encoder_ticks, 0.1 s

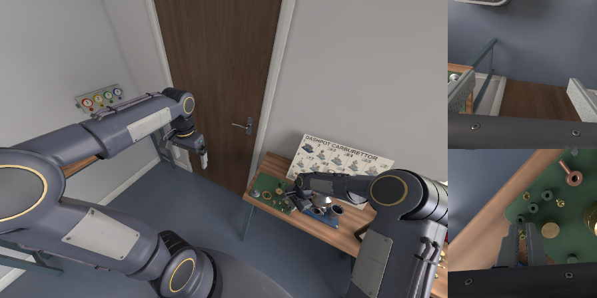R joints -13 54 -4 92 -25 41 74, 504 -110 24, 0 0 -100, 70 72 0, 7. L joints -7 -7 -8 102 -21 86 1, 331 315 338, 0 0 -100, 0 100 0, 110. Torso joints 525. Base. Camera 47 38 741, 66 32 -68, 44 -90 0
1901,2657,1998,3092,1764,2516,2890,7,1967,1966,1963,3206,1808,3022,2063,110,525,0,0,2048

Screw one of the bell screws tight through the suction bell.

1901,2657,1998,3092,1764,2517,2890,4,1967,1966,1963,3206,1808,3022,2063,110,525,0,0,2048
